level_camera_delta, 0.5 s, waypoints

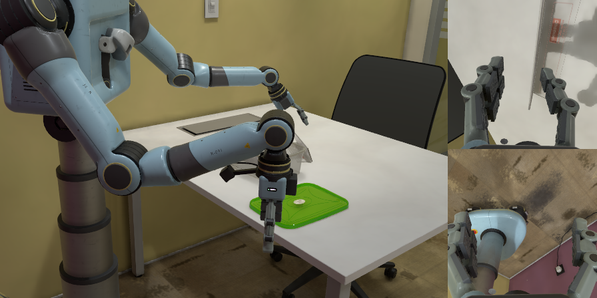R 104 507 854, -1 100 0, -14 0 -99, 104. L 291 535 1699, 56 83 8, -82 56 -11, 45. Camera 647, 1 35 94, 100 -2 0

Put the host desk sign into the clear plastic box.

R499530500500500501500 L501523500
